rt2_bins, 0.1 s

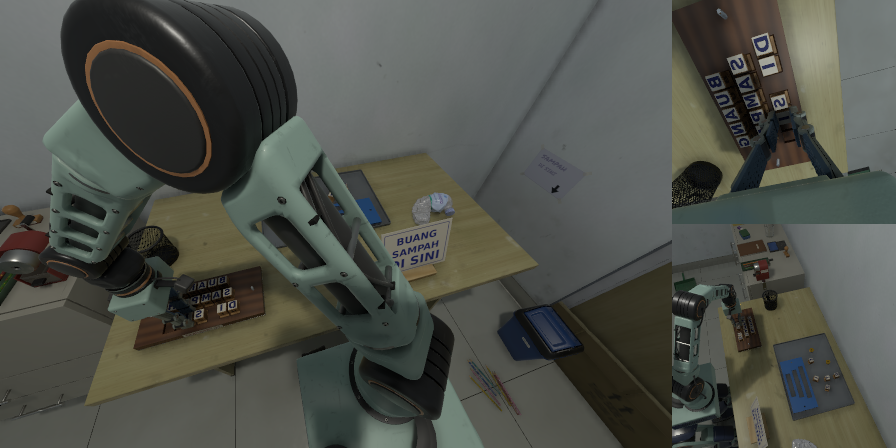R 271 408 53, 0 1 -100, -100 -1 0, 21. Base. Camera -5 113 603, 63 -18 -76, -28 -96 0

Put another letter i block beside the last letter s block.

0 128 128 128 128 128 128 197 128 128 128
